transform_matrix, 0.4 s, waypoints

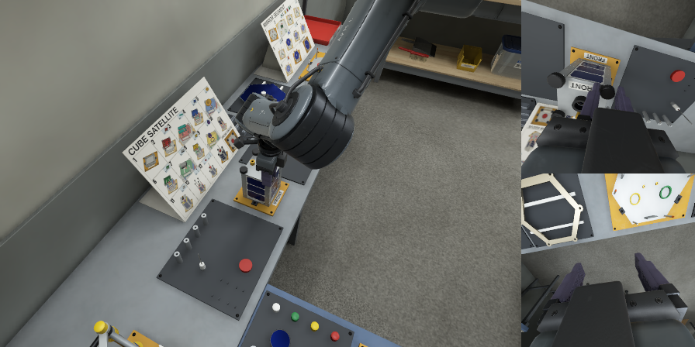R 170 -440 278, 0 0 -100, 0 -100 0, 94. L 246 315 151, 0 0 -100, -7 100 0, 30. Base. Camera 21 858 862, 27 -59 -76, -90 -43 0
right matrix: 1.000 0.001 0.001 0.170 0.001 -1.000 0.001 -0.440 0.001 -0.001 -1.000 0.278; gripper: 0.094
left matrix: -0.998 -0.066 0.001 0.246 -0.066 0.998 -0.002 0.315 0.000 -0.002 -1.000 0.151; gripper: 0.030
base: 0.000 0.000 0.000

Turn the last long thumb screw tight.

left matrix: -0.604 -0.797 0.003 0.247 -0.797 0.604 -0.003 0.314 0.001 -0.004 -1.000 0.151
